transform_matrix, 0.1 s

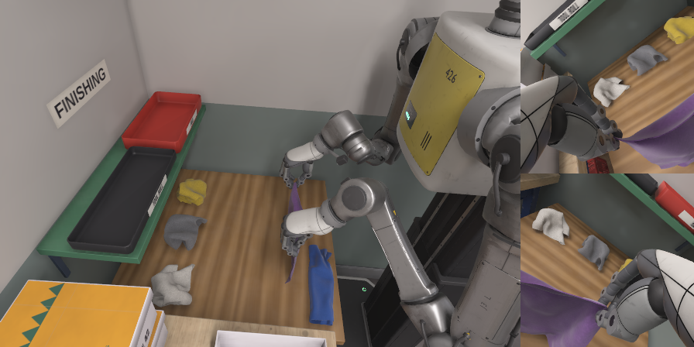R 357 -103 253, 0 0 -100, 100 0 0, 0, tips 18 45 132, 24 61 135, 6 60 134, -11 56 131. L 357 120 253, 0 0 -100, -100 0 0, 0, tips 18 -46 135, 27 -54 136, 6 -51 135, -11 -52 131. Base. Camera 437 574 885, 3 -75 -66, -100 -8 4
right matrix: 0.001 1.000 -0.001 0.357 1.000 -0.001 0.003 -0.103 0.003 -0.001 -1.000 0.253; gripper: 0.000; thumb: 0.018 0.045 0.132; index: 0.024 0.061 0.135; middle: 0.006 0.060 0.134; ring: -0.011 0.056 0.131
left matrix: -0.002 -1.000 0.002 0.357 -1.000 0.002 0.001 0.120 -0.001 -0.002 -1.000 0.253; gripper: 0.000; thumb: 0.018 -0.046 0.135; index: 0.027 -0.054 0.136; middle: 0.006 -0.051 0.135; ring: -0.011 -0.052 0.131
base: 0.000 0.000 0.000

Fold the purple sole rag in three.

right matrix: 0.000 1.000 -0.003 0.358 1.000 0.000 0.002 -0.103 0.002 -0.003 -1.000 0.253; thumb: 0.018 0.055 0.128; index: 0.023 0.052 0.131; middle: 0.007 0.058 0.133; ring: -0.011 0.057 0.131
left matrix: -0.001 -1.000 -0.002 0.358 -1.000 0.001 0.001 0.120 -0.001 0.002 -1.000 0.253; thumb: 0.020 -0.065 0.128; index: 0.022 -0.042 0.131; middle: 0.006 -0.046 0.133
